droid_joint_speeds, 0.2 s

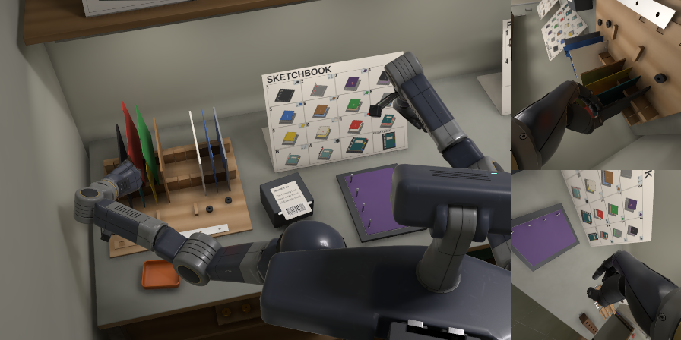R joints -23 90 -44 25 22 -99 -15, 621 19 290, -10 -65 -75, 73 47 -50, 9, tips 15 30 124, 15 64 126, 6 44 74, -10 40 66, -21 39 60. L joints 77 64 -2 26 62 -79 -160, 409 781 157, 65 57 -51, -59 79 13, 12, tips 15 -34 124, 24 -60 126, 7 -60 125, -10 -41 66, -21 -39 60. Torso joints 602. Base. Camera -494 141 1422, 61 18 -77, 23 -97 -4

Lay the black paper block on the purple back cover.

[-0.02, 0.01, 0.00, -0.05, 0.00, 0.02, -0.01, 0.91, 0.000, 0.000, 0.000, 0.000, 0.000, 0.000, 0.000, 0.000, 0.000, 0.000, 0.000, 0.000, 0.000, 0.000, 0.000, -0.01, 0.03, 0.02, -0.23, 0.01, 0.09, -0.18, 0.88, 0.000, 0.000, 0.000, 0.000, 0.000, 0.000, 0.000, 0.000, 0.000, 0.000, 0.000, 0.000, 0.000, 0.000, 0.000, 0.000, 0.000, 0.000, 0.00]
